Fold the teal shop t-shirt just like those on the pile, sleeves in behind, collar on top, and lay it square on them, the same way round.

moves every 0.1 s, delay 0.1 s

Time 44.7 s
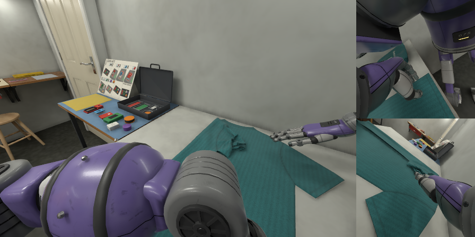C529 R610587341500600500419500558030t556603574i527644597m504654602r482645597e625548258 L528585255500600500418500558029t515475624i521431625m504431625r487430622e439553281 E481529

hold
hold
E496502
E476512
E446527
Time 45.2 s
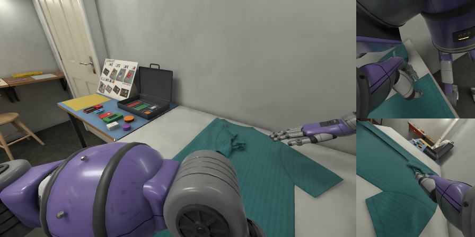C529 R609587342500600500418500558030t556603574i527644597m504654602r482645597e625548259 L527585255500600500418500557029t515475624i521431625m504431625r487430622e438553280 E481529

E414543
E397552
E399551
E425538
hold
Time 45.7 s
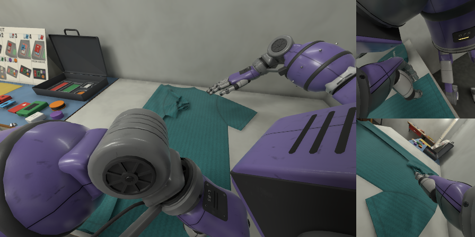C542 R552582378500600500402500518030t556603574i527644597m504654602r482645597e601543309 L514580265500600500401500517029t515475624i521431625m504431625r487430622e423549249 E456542

hold
hold
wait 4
Rt503499501i499498502m500499501
Rt518481512i498490511m500493507r500498502
Rt521453530i496481518m500479516r502491509
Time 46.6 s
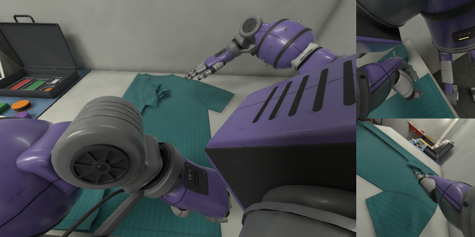C545 R536581383500600500400500507030t556603574i527643597m504654602r482645597e592542320 L511579266500600500400500507029t515475624i521431625m504431625r487430622e421548242 E450545

Rt500425544i496473521m500468518r503481515
Rt457410539i496474516m500467514r504475517
Rt445429521i498481510m500477508r503473514
Rt456462505m500485504
Rt479482497i500496502r501489504
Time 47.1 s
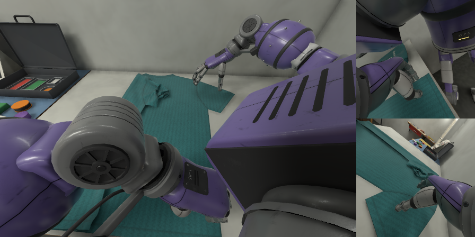C545 R536581383500600500400500507091t538506626i521610622m504614624r486618617e592542320 L511579266500600500400500507029t515475624i521431625m504431625r487430622e421548242 E450545

Rt490492498
Rt495505500i500494502m500493500r500492501 Lt500503500i500497500m500497500r500497500
R502500500500501500500t497513501i500489501m500489500r500488501 L501500500
R504500501500503500500t499514501i500486501m500488500r500487500 L501501499t500503500
R507500501500505500500i500489500m499488500r500488500 L502501499
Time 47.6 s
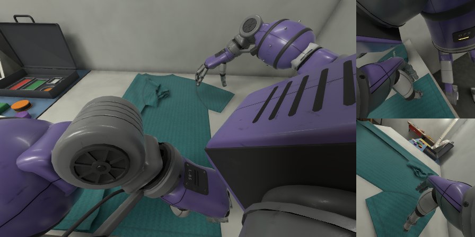C545 R537581383500600500400500508091t515495624i521600626m505601625r487601622e592543319 L511579266500600500400500507034t515477624i521428625m504429625r487428622e421548242 E450545

R508500502500506500500i500490500m499488500r500488500 L502501499
R509500502500506500500i500489500m500488500r500488500 L503502499
R510499502500507500500t500501498i500490500m500488500r500488500 L503502499
R511500502500507500500t500507499i500490500m500489500r500494500 L503502499
R511500502500507500500t500510500i500495500m500495500r500495500 L503502498
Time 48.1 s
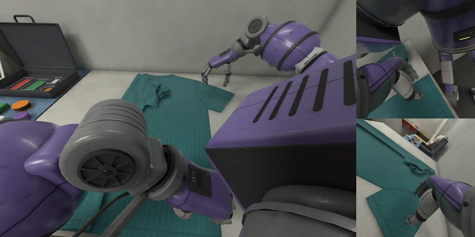C545 R541581384500600500402500518062t515504625i521581626m504581625r487581622e594545317 L512580266500600500400500507036t515479624i521428625m504428626r487427622e422548242 E450545

R511500503500507500500t500511500i500496500m500497500r500496500 L503502498
R511500503500508500500t500502500i500497500m500498500 L503502499
R511500503500508500500t501510499i500491499m500495499 L503502499
R511500502500507500500t500503500i500499500m500499500 L503501499
R511500502500507499500t500507499i500498499m500499499 L504501498
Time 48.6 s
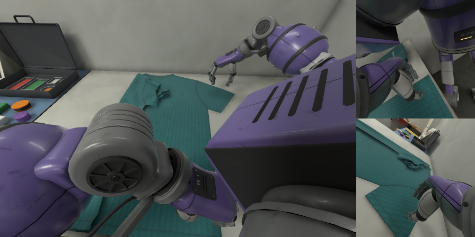C545 R546581385500600500405500530045t515515625i521574626m504574625r487575622e596548314 L513581265500600500400500507036t515479624i521428625m504428626r487427622e423549243 E450545

R511499502500508500500t499500500i500504500m500502500 L504502499
R511499502500508500500 L503502499
R511500502500507500500 L503502499
R511500502500507500500t500499500 L503502499
R510500502500507500500 L503502499
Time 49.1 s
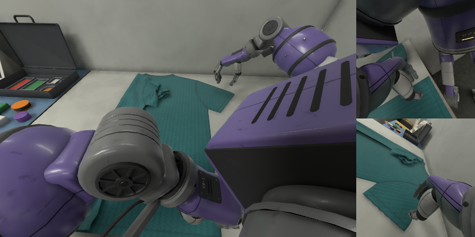C545 R552581387500600500410500544039t515520624i521574625m504574625r487575622e598550311 L515582265500600500400500507036t515479624i521428625m504428626r487427622e424549244 E450545

R509500502500506500500 L502501499
R507500502500505500500 L502501499
R505500501
R503500501500502499500 L501501499
hold
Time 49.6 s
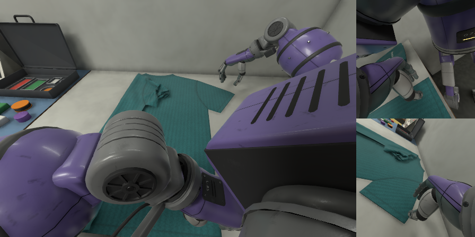C545 R556581387500600500415500552040t515519624i521574625m504574625r487575622e599551310 L516583264500600500400500507036t515479624i521428625m504428626r487427622e425549244 E450545

L500500500
hold
hold
R501504501 L500503500t500502500i500498500m500498500r500498500
R501509501500501500500 L500507500
R501513502 L500510500501501500500
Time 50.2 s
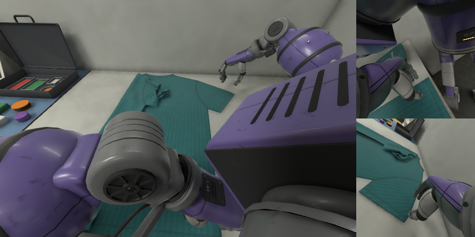C545 R557581388500600500415500553040t515519624i521574625m504574625r487575622e599551310 L516583264500600500400500507036t515479624i521428625m504428626r487427622e425550244 E450545

R501514503500501501500 L500512500
R502515503500502501500 L499513500
R502515503 L499513500
R501514503e501499499 L500512500
R501511503500501500500 L500509500
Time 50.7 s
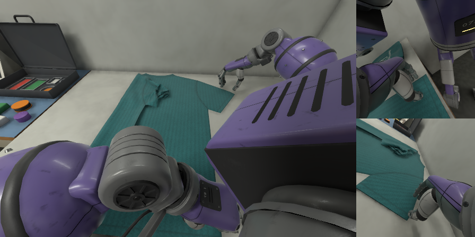C545 R558589389500600500417500555040t515519624i521574625m504574625r487575622e599553309 L516589264500600501400500508039t515480624i521426625m504426626r487425622e424553243 E450545

hold
R500502500
L500500500
hold
hold
R500501500 L500502500
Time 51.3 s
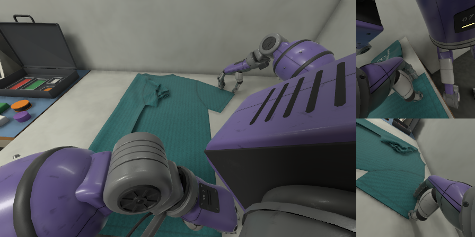C545 R558592390500600500417500556040t515519624i521574625m504574625r487575622e599552309 L516591264500600501400500508039t515480624i521426625m504426626r487425622e424555242 E450545

R500503500 L500503500
R500504500 L500503500
R500504500 L500503500
R500504500 L500503500
R500504500 L500502500
